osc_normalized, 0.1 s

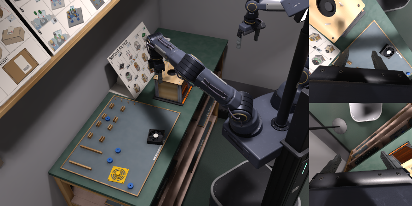R 362 -105 328, 0 0 -100, 0 100 0, 110. L 480 383 247, 0 0 -100, -97 26 0, 62. Base. Camera -674 1019 1345, 64 -33 -70, -52 -85 -7

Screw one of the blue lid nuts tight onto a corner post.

[0.000, 0.000, 0.000, 0.000, 0.000, 0.000, -1.00, -0.036, 0.083, -0.024, 0.000, 0.001, -0.019, -0.07, 0.000, 0.000, 0.000]
